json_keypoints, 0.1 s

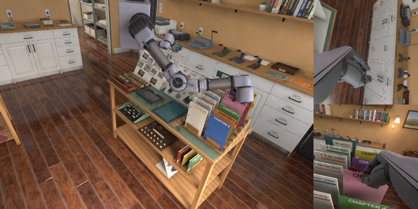R 615 -336 319, -10 54 -83, 82 52 24, 0, tips 14 42 124, 21 53 126, 5 54 125, -11 40 60, -27 38 55. L 404 512 355, 94 29 -18, 33 -58 75, 13, tips 15 -33 125, 22 -61 126, 5 -61 125, -11 -40 66, -27 -38 60. Base. Camera 86 -1233 867, 7 82 -56, 100 -2 8
{"right": {"points": [627.0, -401.1, 419.4, 606.5, -341.2, 317.0, 623.0, -330.8, 321.7], "thumb": [14.3, 42.2, 123.9], "index": [20.9, 52.9, 125.6], "middle": [5.0, 53.5, 124.9], "ring": [-11.4, 40.0, 60.1], "little": [-27.2, 38.0, 54.8]}, "left": {"points": [291.8, 476.6, 377.1, 409.8, 502.0, 367.4, 399.1, 521.1, 342.8], "thumb": [15.1, -33.0, 124.5], "index": [21.7, -60.8, 125.6], "middle": [5.0, -61.0, 125.2], "ring": [-11.3, -40.0, 65.7], "little": [-27.1, -37.9, 59.9]}, "base": [0.0, 0.0, 0.000]}

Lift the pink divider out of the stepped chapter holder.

{"right": {"points": [639.2, -394.4, 478.4, 608.3, -341.7, 374.6, 624.5, -330.3, 377.5], "thumb": [20.3, 76.2, 105.9], "index": [18.9, 32.0, 115.6], "middle": [5.0, 36.5, 114.9], "ring": [-11.4, 41.0, 58.0], "little": [-27.2, 39.0, 52.8]}, "left": {"points": [292.1, 476.6, 377.1, 410.1, 502.1, 367.3, 399.5, 521.0, 342.9], "thumb": [15.2, -32.9, 124.6], "index": [21.5, -60.8, 125.6], "middle": [5.0, -60.5, 125.4], "ring": [-11.3, -40.0, 65.6], "little": [-27.1, -37.9, 60.0]}, "base": [0.1, 0.3, 0.000]}
